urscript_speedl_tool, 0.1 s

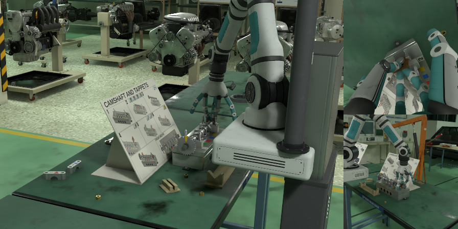R 176 553 1845, -7 100 -2, -30 -4 -95, 6, tips 0 -11 147, 89 -29 145, 7 9 147, -8 8 148, -89 -29 145. Base. Camera 674, 1 29 96, 100 -3 0

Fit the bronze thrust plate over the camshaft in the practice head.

speedl(in_tool([-0.002, 0.003, -0.021, 0.00, 0.00, 0.00]), a=5)
rq_move(243)
set_thumb([0.000, -0.025, -0.005])
set_index([0.000, 0.000, 0.000])
set_middle([0.008, 0.015, 0.000])
set_ring([-0.012, 0.009, 0.000])
set_little([0.000, 0.000, 0.000])
set_base([0.000, 0.000, 0.00])
